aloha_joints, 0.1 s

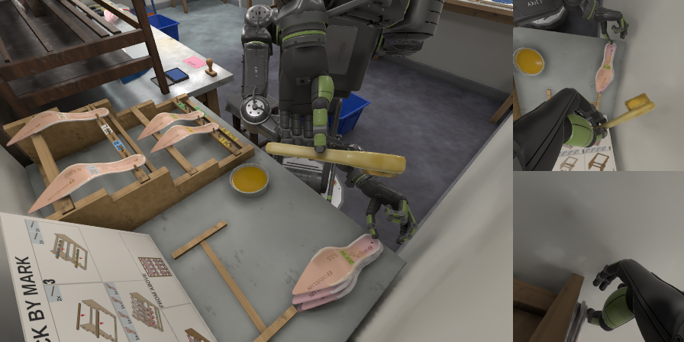R joints 62 -6 -93 72 -22 -43 16, 573 217 831, 96 -2 -27, 4 99 10, 40, tips 15 20 124, 24 74 125, 7 74 125, -10 40 66, -22 39 60. L joints 116 -10 -92 38 -101 94 52, 653 8 1149, 92 21 -34, 36 -7 93, 5, tips 14 -38 125, 21 -56 127, 3 -59 126, -13 -59 121, -28 -65 110. Torso joints 329. Base. Camera 924 -16 1387, -65 -16 -75, -23 97 -1
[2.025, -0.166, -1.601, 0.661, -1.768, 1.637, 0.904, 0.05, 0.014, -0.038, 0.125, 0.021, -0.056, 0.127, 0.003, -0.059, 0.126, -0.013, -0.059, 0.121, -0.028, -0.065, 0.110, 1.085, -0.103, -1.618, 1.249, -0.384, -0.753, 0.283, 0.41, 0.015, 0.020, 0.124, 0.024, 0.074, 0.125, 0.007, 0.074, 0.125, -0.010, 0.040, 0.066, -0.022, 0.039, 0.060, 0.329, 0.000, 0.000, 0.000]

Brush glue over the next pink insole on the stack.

[2.035, -0.199, -1.598, 0.592, -1.758, 1.653, 0.819, 0.00, 0.014, -0.045, 0.123, 0.020, -0.050, 0.126, 0.003, -0.059, 0.126, -0.012, -0.058, 0.121, -0.028, -0.065, 0.110, 1.078, -0.102, -1.617, 1.243, -0.390, -0.746, 0.295, 0.43, 0.024, 0.018, 0.124, 0.024, 0.074, 0.125, 0.007, 0.074, 0.125, -0.010, 0.040, 0.066, -0.021, 0.039, 0.060, 0.329, 0.000, 0.000, 0.000]
